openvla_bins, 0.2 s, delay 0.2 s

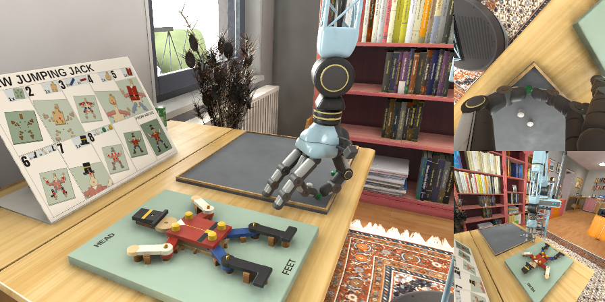R 214 102 848, -2 94 34, -96 8 -28, 8, tips 0 -17 158, 30 116 164, 0 13 160, -30 116 163. Base. Camera 421, -1 -94 -35

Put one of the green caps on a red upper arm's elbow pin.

106 109 113 128 128 128 0 128 128 128 128 128 128 128 128 128 128 128 128 128 128 128
